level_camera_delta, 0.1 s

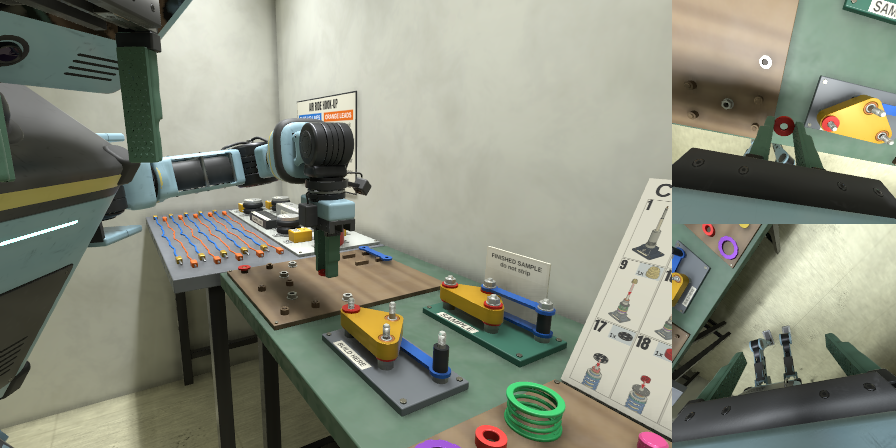R -139 6 226, 0 100 0, -10 0 -100, 110. L -17 224 664, -1 100 0, 47 1 -88, 27. Base. Camera 317, 0 22 98, 100 1 0

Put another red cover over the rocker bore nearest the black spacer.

R500500500500500500500 L526500452500500499473 B500500500
